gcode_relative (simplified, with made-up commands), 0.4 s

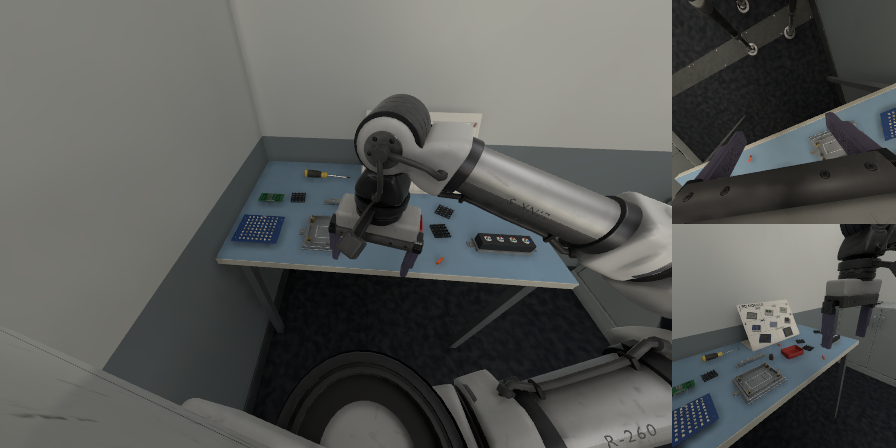R 480 34 250, 0 0 -100, 0 100 0, 110. Base. Camera 247 24 579, 66 20 -72, 29 -96 0

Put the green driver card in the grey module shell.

M100 (base) 9.2 -2.5 0.0
